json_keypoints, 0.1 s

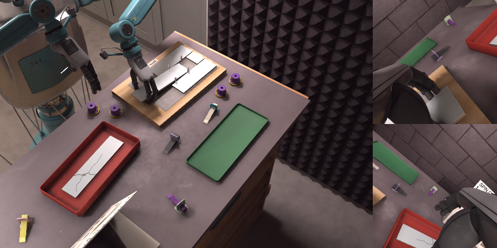R 509 -27 250, 0 0 -100, 100 0 0, 96, tips 15 -12 123, 21 106 124, 4 106 125. L 526 157 56, 2 -10 -100, -100 -5 -1, 54, tips 15 -12 124, 24 -80 125, 6 -80 125. Base. Camera 1367 -391 1130, -46 41 -79, 69 72 -3
{"right": {"points": [508.6, -27.5, 369.6, 450.6, -27.4, 249.7, 566.6, -27.4, 249.6], "thumb": [15.0, -12.0, 123.1], "index": [21.2, 105.6, 124.3], "middle": [4.0, 106.3, 125.3]}, "left": {"points": [523.5, 168.5, 175.1, 488.8, 155.2, 55.2, 562.2, 158.7, 56.2], "thumb": [15.2, -11.7, 124.3], "index": [23.6, -80.1, 125.5], "middle": [6.5, -80.3, 125.0]}, "base": [0.0, 0.0, 0.000]}

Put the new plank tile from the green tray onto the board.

{"right": {"points": [508.5, -27.2, 369.6, 450.5, -27.2, 249.6, 566.5, -27.2, 249.6]}, "left": {"points": [521.2, 182.7, 174.2, 493.5, 170.5, 54.3, 552.5, 172.8, 55.0], "thumb": [15.4, -22.1, 123.5], "index": [23.0, -73.7, 125.1], "middle": [6.4, -74.9, 124.1]}, "base": [0.1, 0.0, 0.000]}
